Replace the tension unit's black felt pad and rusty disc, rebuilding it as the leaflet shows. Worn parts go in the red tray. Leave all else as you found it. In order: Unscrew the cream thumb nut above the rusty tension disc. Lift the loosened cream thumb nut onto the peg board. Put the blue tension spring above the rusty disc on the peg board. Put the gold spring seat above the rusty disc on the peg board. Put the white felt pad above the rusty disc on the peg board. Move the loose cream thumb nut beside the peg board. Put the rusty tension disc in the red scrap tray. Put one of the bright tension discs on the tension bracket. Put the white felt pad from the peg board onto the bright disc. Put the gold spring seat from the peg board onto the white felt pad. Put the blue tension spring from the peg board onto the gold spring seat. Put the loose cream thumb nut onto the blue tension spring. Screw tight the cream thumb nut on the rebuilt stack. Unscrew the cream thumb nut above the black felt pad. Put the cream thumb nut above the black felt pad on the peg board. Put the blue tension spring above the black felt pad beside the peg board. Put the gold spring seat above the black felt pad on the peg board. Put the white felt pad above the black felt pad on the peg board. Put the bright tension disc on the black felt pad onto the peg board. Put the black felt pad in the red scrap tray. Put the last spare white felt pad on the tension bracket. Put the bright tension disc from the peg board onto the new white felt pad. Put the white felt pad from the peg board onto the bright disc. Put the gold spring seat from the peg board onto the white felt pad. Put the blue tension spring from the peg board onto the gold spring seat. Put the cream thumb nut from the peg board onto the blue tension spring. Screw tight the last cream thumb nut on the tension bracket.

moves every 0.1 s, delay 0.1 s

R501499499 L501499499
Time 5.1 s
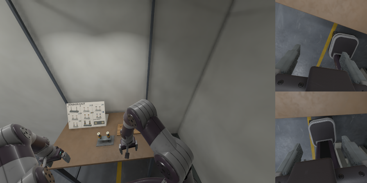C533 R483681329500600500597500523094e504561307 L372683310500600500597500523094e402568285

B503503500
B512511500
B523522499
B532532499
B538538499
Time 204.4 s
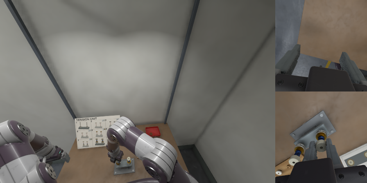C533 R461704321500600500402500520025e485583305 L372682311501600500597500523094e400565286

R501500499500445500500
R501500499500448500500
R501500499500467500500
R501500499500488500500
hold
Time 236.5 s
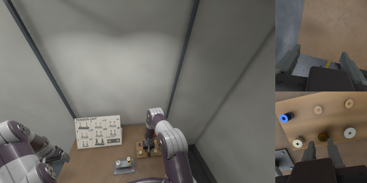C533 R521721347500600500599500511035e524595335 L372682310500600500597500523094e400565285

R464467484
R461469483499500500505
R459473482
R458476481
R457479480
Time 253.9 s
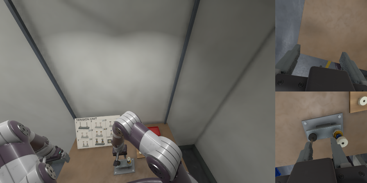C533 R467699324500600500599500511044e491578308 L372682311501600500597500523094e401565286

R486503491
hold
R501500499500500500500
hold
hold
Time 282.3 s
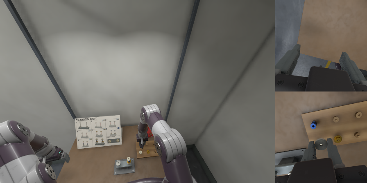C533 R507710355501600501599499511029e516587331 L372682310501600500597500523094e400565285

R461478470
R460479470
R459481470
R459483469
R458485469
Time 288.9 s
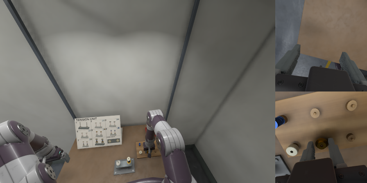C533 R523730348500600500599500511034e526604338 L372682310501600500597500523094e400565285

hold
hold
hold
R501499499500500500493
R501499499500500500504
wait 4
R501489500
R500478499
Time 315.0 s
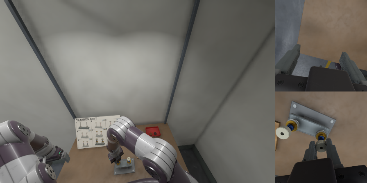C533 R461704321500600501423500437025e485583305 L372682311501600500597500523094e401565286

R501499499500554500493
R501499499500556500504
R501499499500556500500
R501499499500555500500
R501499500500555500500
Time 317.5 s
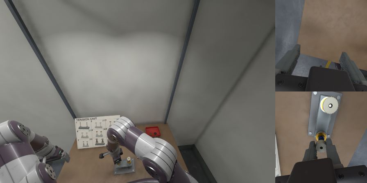C533 R461704321500600500536500407025e486583306 L372682311501600500597500523094e401565286

R501498500501552500500
R501498500501532500500
R501498500500512500500
hold
hold
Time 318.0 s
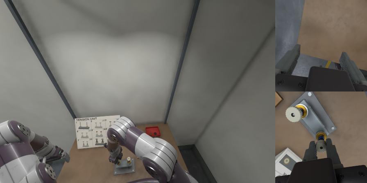C533 R461704321500600500467500406025e486584306 L372682311501600500597500523094e401565286

R501499500500501500514
R501499500500499500508
R502499499500479500500
R502500498500457500500
R502500498500447500500
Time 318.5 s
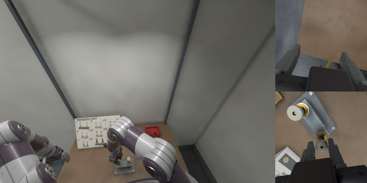C533 R461704321500600500477500403033e486584305 L372682311501600500597500523094e401565286

R501499499500445500500
R501499499500444500500
R501499500500444500500
R502500499499445500500
R502499499499445500500
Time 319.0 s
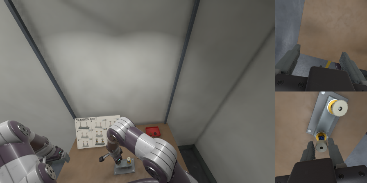C533 R461704321500600501570500429033e485584305 L372682311501600500597500523094e401565286

R501499499499444501500
R501499500500444501500
R501499500500445500500
R501499499500445500500
R501500499500445500500
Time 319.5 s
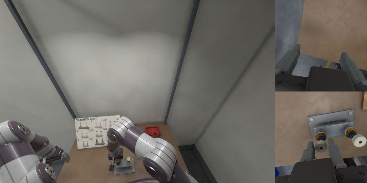C533 R461704321500600500597500523033e486583305 L372682311501600500597500523094e401565286

R502500499500444500500
R501499499500444500500
R501499499500445500500e497499502 Le499501500
R501499499500445500500
R501499500500444500500
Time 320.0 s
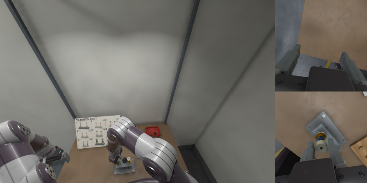C533 R461704321500600500530500595033e485583306 L372682311501600500597500523094e401565286

R502499499500444500500
R502499499500445500500
R501499499500445500500
R501499500500445500500
R501499499500444500500
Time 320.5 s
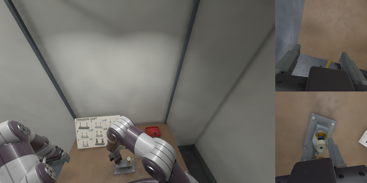C533 R461704321500600500434500575033e485583306 L372682311501600500597500523094e401565286

R501499499500444500500
R501500499500445500500
R501500500500445500500
R502499500499444500500
R502499499499448501486
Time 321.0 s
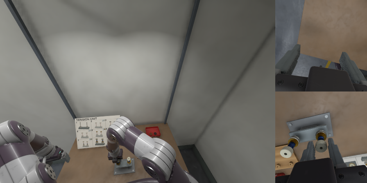C533 R461704321500600500402500482033e485583306 L372682311501600500597500523094e401565286

R501499499500466501500
R501499499500488500500
R501499499500518500500
R501499499501543500493
R501499499501554500504
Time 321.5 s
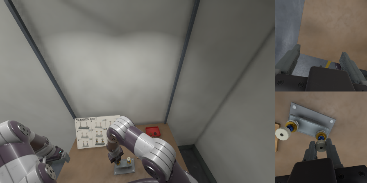C533 R461704321500600500417500445025e485583306 L372682310501600500597500523094e401565286

R501499499500556500500
R501499499500556500500
R501499499500555500500
R501499499500555500500
R501499499500556500500
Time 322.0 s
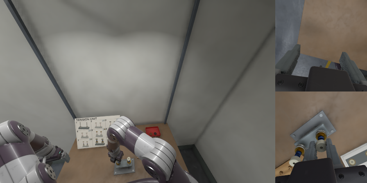C533 R461704321500600500409500542025e485583306 L372682310501600500597500523094e401565286

R501499499500556499500
R501499499500556499500
R501499499500555500500
R500499499500555500500
R500499500500556500500
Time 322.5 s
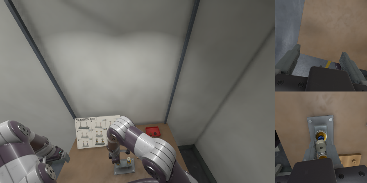C533 R461704321500600500489500599025e485583306 L372682311501600500597500523094e401565286

R500499500501556500500
R500499500501556500500
R501499500501555500500
R501499500501555500500
R501499500501556500500
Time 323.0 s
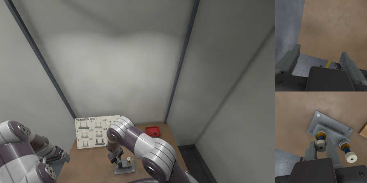C533 R461704321500600500580500561025e485583306 L372682311501600500597500523094e401565286

R501499500501556500500
R501499500501555500500
R501499500501555500500
R501499500501556500500
R501499500501556500500
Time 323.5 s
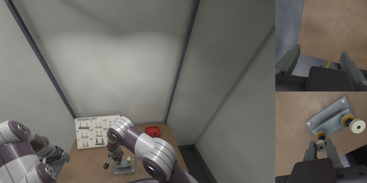C533 R461704321500600500593500463025e485584306 L372682311501600500597500523094e401565286

R501499500501555500500
R501499500500555500500
R502498500500556500500
R502498500501556500500
R502498500501552500500
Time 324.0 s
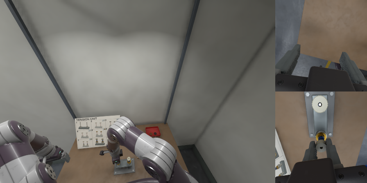C533 R461704321500600500516500401025e485584306 L372682311501600500597500523094e401565286

R502498500500532500500
R502498500500512500500
hold
hold
R502499499500501500515
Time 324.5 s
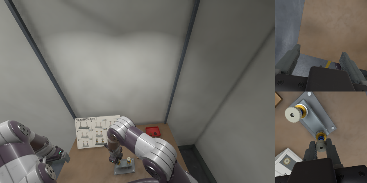C533 R461704321500600500467500406025e486584306 L372682311501600500597500523094e401565286

R502499499500499500508
R501499499500479500500
R501500499500457500500
R501500499500447500500
R501499499500445500500
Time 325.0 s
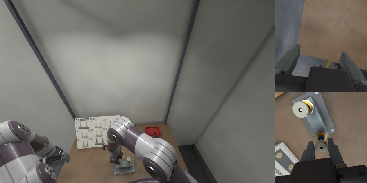C533 R461704321500600500496500400033e485584306 L372682310501600500597500523094e401565286

R501499500500444500500
R501499500500444500500
R502499499500445500500
R501499499500445500500
R501499499499444500500
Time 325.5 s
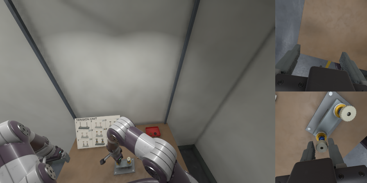C533 R461704321500600500583500445033e485584305 L372682311501600500597500523094e401565286

R501499499499444500500
R501499499500445500500
R502500499500445500500
R502500500499444500500
R501499500499444500500
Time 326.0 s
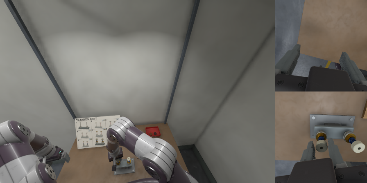C533 R461704321500600500590500543033e485584305 L372682311501600500597500523094e401565286

R501499499500445501500
R501499499500445501500
R501499499500445500500
R501499500500444500500
R501499499500444500500
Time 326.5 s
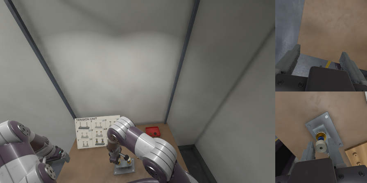C533 R461704321500600500510500599033e485584306 L372682311501600500597500523094e401565286

R501499499500445500500
R501499499500445500500
R502499500500445500500
R502499500500444501500
R501499499500444501500
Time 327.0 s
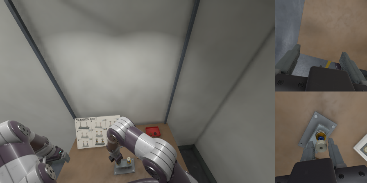C533 R461704321500600500420500560033e485584305 L372682311501600500597500523094e401565286

R501500499500445500500
R501500499500445500500
R501499499500445500500
R501499499500448500486
R501499500500465500500
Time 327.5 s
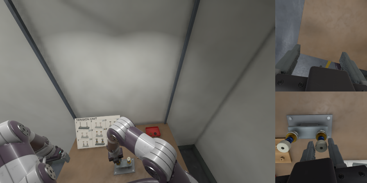C533 R461705321500600500407500463033e485584305 L372682311501600500597500523094e401565286

R501499500500488501500
R501499500500518501500
R501499500500543500494
R501499500500554500500
R501499500500556500500
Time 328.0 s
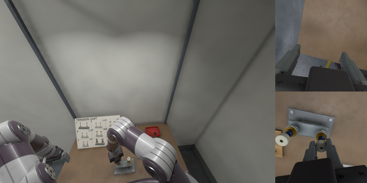C533 R461704321500600500408500462024e485584306 L372682311501600500597500523094e401565286

R501499500500556500500
R501499500500556500500
R501499500501555500500
R501499500501555500500
R501499500500556500500
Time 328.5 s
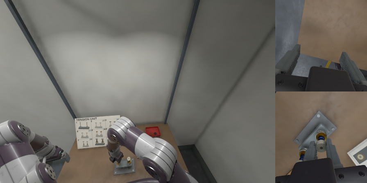C533 R461705321500600500420500560024e485584306 L372682311501600500597500523094e401565286

R501499500500556500500
R501499500500555500500
R501499500501555500500
R501499500501555499500
R501499500500555499500
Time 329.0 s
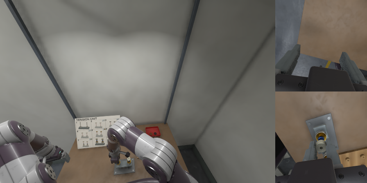C533 R461705321500600500510500600024e486584306 L372682311501600500597500523094e401565286

R501499500500556500500e497498502 Le499501499
R501499500501556500500
R501499500501555500500
R501499500501555500500
R501499500501555500500
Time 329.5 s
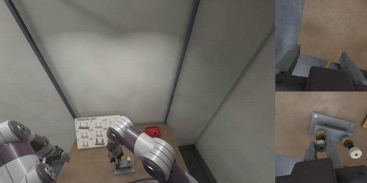C533 R461705321500600500590500543024e485583306 L372682311500600500597500523094e401565286

R501499500501555500500
R501499500501556500500
R501498500500556499500
R501498500500555499500
R501498500501555499500
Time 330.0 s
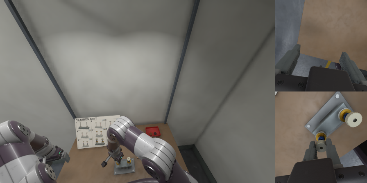C533 R461705321500600500583500445024e485583306 L372682311501600500597500523094e401565286

R501498500501556500500
R501498500501556500500
R501498500501555500500
R501498500501551500500
R501498500501533500500
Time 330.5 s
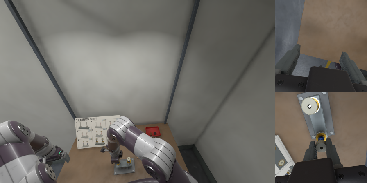C533 R461705321500600500496500400024e485584306 L372682311501600500597500523094e401565286

hold
R501498500500502500500
hold
hold
R501499500501501500515
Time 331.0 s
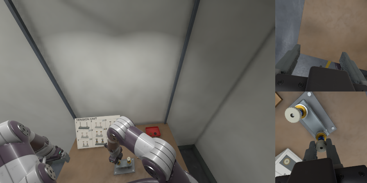C533 R461705321500600500467500406024e485584306 L372682311501600500597500523094e401565286

R501499500501499500509
R502500499500480500500
R502500498500458500500
R502499498500446500500
R501499499500444500500
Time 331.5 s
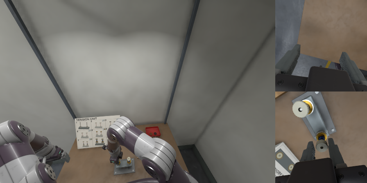C533 R461705321500600500495500400033e485584306 L372682310501600500597500523094e401565286

R501499499499445500500
R501499499499445500500
R502499500500444500500
R502499500500444500500
R501499499500445500500
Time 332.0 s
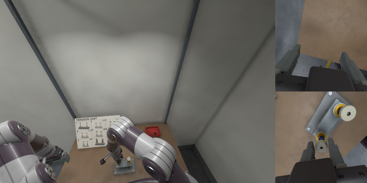C533 R461705321500600500583500445033e485584306 L372682311501600500597500523094e401565286

R501499499500445500500
R501500499500444500500
R501500499499444500500
R501499499499445500500
R501499500500445500500
